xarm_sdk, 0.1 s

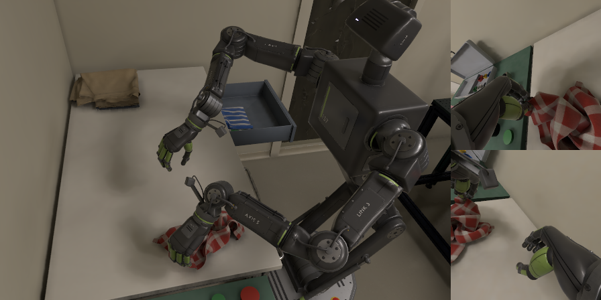R 570 -95 978, 11 0 -99, 95 31 10, 36, tips 15 22 124, 21 72 126, 4 72 125, -13 73 122, -28 75 109. L 603 169 884, 2 1 -100, -91 -42 -3, 0, tips 16 -47 122, 22 -58 125, 4 -51 123, -13 -51 122, -28 -53 109. Base. Camera 689 701 1759, -25 -71 -66, -96 28 6
right.set_servo_cartesian([570.3, -95.4, 977.7, 174.1, 1.8, 107.9])
right.set_gripper_position(316)
right.move_thumb(15.0, 21.6, 124.2)
right.move_index(20.9, 72.5, 125.6)
right.move_middle(4.1, 72.2, 125.4)
right.move_ring(-12.7, 73.3, 121.7)
right.move_little(-27.9, 75.4, 109.2)
left.set_servo_cartesian([603.5, 169.5, 883.8, -178.5, 0.1, -65.4])
left.set_gripper_position(0)
left.move_thumb(15.9, -46.9, 121.8)
left.move_index(22.1, -57.9, 125.4)
left.move_middle(4.1, -51.0, 123.0)
left.move_ring(-12.8, -51.3, 121.6)
left.move_little(-27.7, -53.2, 109.3)
base.move(0.0, 0.0, 0.0)

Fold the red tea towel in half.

right.set_servo_cartesian([570.2, -95.4, 977.8, 174.1, 1.7, 107.9])
right.set_gripper_position(318)
right.move_thumb(14.3, 21.3, 124.2)
right.move_index(20.8, 72.8, 125.6)
right.move_middle(4.1, 71.8, 125.4)
right.move_ring(-12.7, 74.1, 121.7)
right.move_little(-27.8, 76.0, 109.2)
left.set_servo_cartesian([608.9, 170.1, 909.5, -177.3, 0.0, -67.9])
left.move_thumb(17.8, -61.1, 114.8)
left.move_index(20.6, -45.4, 120.7)
left.move_middle(4.3, -50.2, 122.2)
left.move_ring(-12.8, -51.2, 121.6)
left.move_little(-27.7, -53.1, 109.3)
base.move(-0.1, -0.1, 0.0)
